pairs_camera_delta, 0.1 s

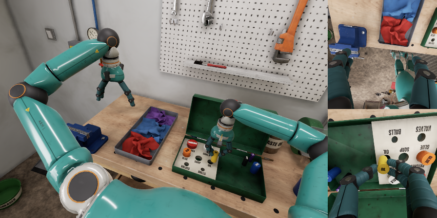R 232 194 761, -5 84 55, -92 -25 29, 17, tips 0 -17 145, 12 17 146, -12 17 146. L -198 -39 709, -5 83 55, 96 20 -21, 126, tips 0 75 145, 12 -74 147, -12 -74 147. Base. Camera 665, 5 -83 -55

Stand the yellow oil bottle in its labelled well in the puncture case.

R: position x=-8 y=+1 z=+11 rotation rx=+0.3 ry=-0.9 rz=-0.3 grip=-14 thumb thumb_x=+0 thumb_y=+6 thumb_z=-2 index index_x=+0 index_y=-4 index_z=-1 middle middle_x=+0 middle_y=-6 middle_z=-2 | L: position x=+0 y=+0 z=+0 | base forward=+0 left=+0 turn_left=+0.0
